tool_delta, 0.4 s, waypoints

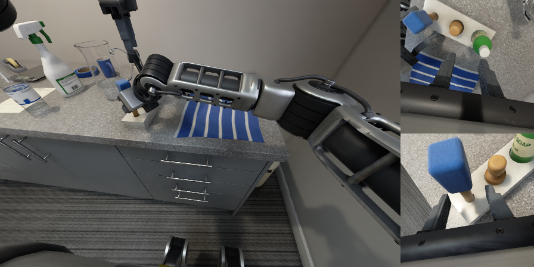R -212 248 370, -61 64 47, 61 1 79, 56. L -214 106 484, 1 100 0, -9 0 100, 37. Base. Head 8 46. Camera 630, 0 72 69, 100 0 0

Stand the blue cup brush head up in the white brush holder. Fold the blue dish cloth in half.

R481533445498489532497 L500500500 B500500500
